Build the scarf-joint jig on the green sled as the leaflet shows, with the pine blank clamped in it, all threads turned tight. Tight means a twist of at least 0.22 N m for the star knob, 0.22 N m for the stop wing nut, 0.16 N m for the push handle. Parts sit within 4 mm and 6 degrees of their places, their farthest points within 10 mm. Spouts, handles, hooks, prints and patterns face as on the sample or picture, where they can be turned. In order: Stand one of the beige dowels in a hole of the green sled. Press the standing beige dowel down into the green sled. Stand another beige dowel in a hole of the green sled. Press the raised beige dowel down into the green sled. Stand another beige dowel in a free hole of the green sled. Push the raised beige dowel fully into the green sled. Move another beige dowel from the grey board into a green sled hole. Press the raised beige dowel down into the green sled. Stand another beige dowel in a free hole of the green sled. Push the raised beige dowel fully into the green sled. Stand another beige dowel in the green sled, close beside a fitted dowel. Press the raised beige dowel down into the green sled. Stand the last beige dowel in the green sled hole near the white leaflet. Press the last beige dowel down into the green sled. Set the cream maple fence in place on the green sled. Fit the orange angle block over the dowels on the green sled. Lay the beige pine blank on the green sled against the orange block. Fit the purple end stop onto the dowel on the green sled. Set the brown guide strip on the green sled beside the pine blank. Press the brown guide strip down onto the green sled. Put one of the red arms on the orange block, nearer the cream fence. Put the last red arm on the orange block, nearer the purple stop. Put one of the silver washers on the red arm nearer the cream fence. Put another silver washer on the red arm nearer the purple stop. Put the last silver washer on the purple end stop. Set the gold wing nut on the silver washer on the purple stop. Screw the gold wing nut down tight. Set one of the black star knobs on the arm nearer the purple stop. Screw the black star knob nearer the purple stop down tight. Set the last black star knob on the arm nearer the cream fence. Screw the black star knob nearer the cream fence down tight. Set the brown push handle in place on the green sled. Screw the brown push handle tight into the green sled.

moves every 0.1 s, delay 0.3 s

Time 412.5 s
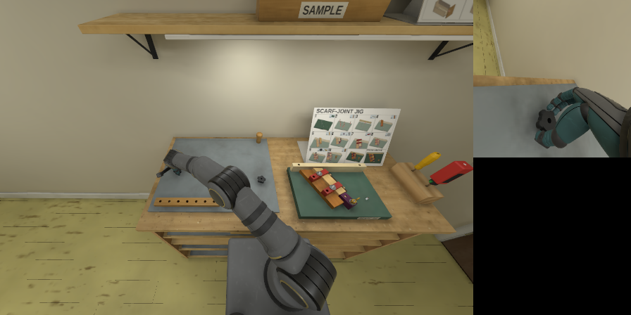C551 R427668367500600500451500587038t513514604i520565606m505565605e498593298 E500549

Ri500494500
Rt500503500i500499500m500497499
Rt500509499i499497499m500495499
hold
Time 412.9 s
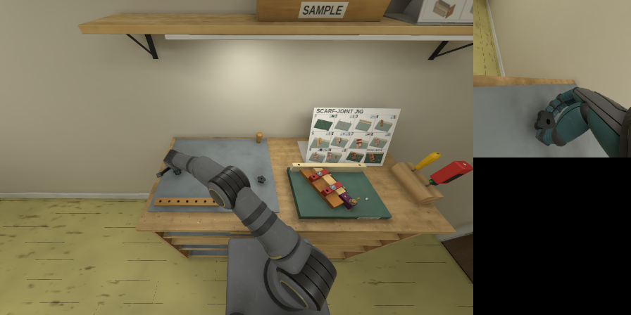C551 R426668367500600500451500587032t513516604i520559606m506561606e498593298 E500549

R501498500t500509499i499496499m500494499
R501490500
R501478501
R501459501t500509498
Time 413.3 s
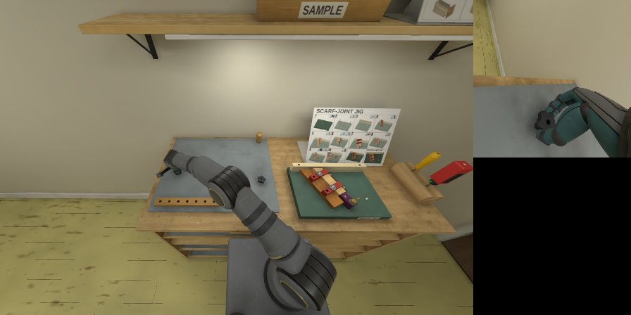C551 R426668367500600500451500587030t513516605i520557605m506561606e498593298 E500549

R503444501i500497499
R510434502t500510498
R521433502m499494498
R538444505500501500500
